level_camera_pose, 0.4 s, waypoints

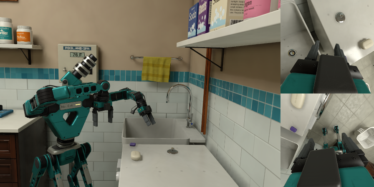R -201 367 1264, 0 100 0, -68 0 -73, 94. L 85 439 1522, 46 81 -37, -54 -8 -84, 52. Camera 1420, 0 15 99, 100 -3 0
R450592566500600500432500427094 L521610630546581463446492416052

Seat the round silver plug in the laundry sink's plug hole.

L544619597540588475450498413052
